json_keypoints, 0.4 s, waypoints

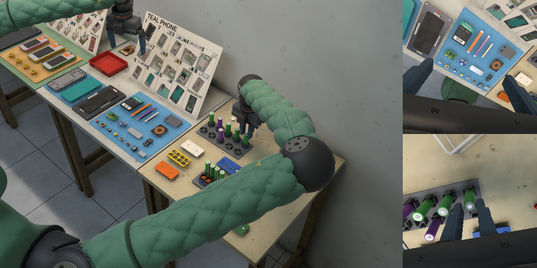R 805 -415 875, 0 0 -100, -36 -93 0, 21. L 846 57 1096, 0 0 -100, 0 -100 0, 110. Camera -189 -636 1882, 66 26 -71, 37 -93 0
{"right": {"points": [804.3, -414.3, 995.0, 812.0, -395.1, 874.9, 797.2, -433.9, 875.0]}, "left": {"points": [846.0, 56.5, 1216.2, 845.9, -8.2, 1096.0, 845.8, 121.8, 1096.3]}}

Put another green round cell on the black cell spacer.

{"right": {"points": [804.5, -414.8, 1001.8, 810.2, -400.6, 881.8, 799.3, -429.2, 881.8]}, "left": {"points": [846.1, 56.4, 1215.9, 846.0, -8.4, 1095.8, 846.0, 121.6, 1096.0]}}
